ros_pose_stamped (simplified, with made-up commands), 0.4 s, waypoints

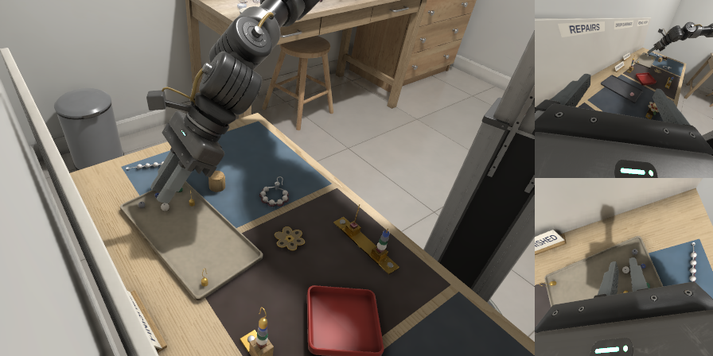R 557 -440 49, 58 -21 -79, -35 -94 0, 21. L 604 259 214, 24 -94 -24, -97 -23 -7, 110. Base. Camera 842 -10 507, -61 -46 -65, -63 77 4
right_pose: {position: {x: 0.5566, y: -0.4405, z: 0.0493}, orientation: {x: 0.931, y: -0.166, z: 0.320, w: 0.058}}
right_gripper: {position: 0.0208}
left_pose: {position: {x: 0.6043, y: 0.2591, z: 0.2140}, orientation: {x: 0.604, y: -0.503, z: 0.501, w: 0.361}}
left_gripper: {position: 0.1100}
base: {forward: 0.0000, left: 0.0000, turn_left: 0.000}

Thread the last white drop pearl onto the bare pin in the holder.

right_pose: {position: {x: 0.5578, y: -0.4399, z: 0.0211}, orientation: {x: 0.931, y: -0.166, z: 0.320, w: 0.058}}
left_pose: {position: {x: 0.6043, y: 0.2589, z: 0.2139}, orientation: {x: 0.604, y: -0.503, z: 0.501, w: 0.361}}
base: {forward: -0.0002, left: 0.0000, turn_left: 0.000}
